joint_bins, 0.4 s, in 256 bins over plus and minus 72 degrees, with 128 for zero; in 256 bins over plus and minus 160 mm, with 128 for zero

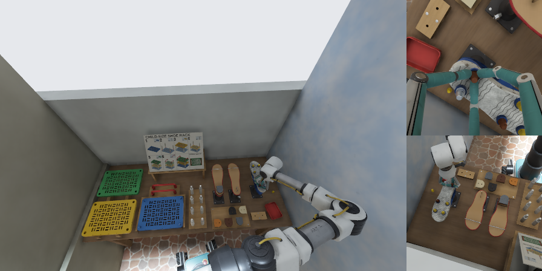R joints 56 91 -82 112 80 -66 28, 380 -557 949, 0 0 -100, 100 -8 0, 10, tips 0 -11 198, 10 6 199, -10 6 199. Torso joints 511. Base. Camera 49 -35 2033, 63 -18 -75, -28 -96 -1

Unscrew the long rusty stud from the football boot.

125 128 131 128 128 128 40 0 128 128 128 128 128 128 128 128 128 128 128 128 128
